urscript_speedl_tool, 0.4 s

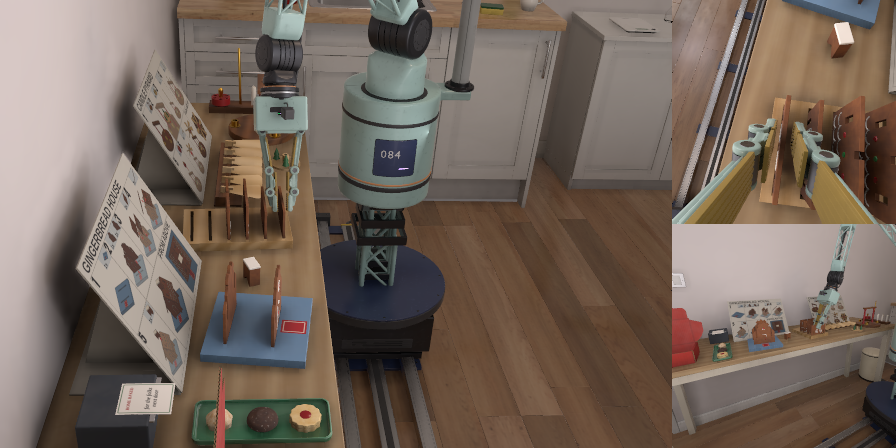R -78 857 1566, 6 91 -41, -99 0 -16, 21. Base. Camera 944, 3 50 86, 100 -6 0

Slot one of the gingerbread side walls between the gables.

speedl(in_tool([0.000, 0.000, 0.000, 0.00, 0.00, 0.00]), a=5)
rq_move(255)
set_base([0.000, 0.000, 0.000])
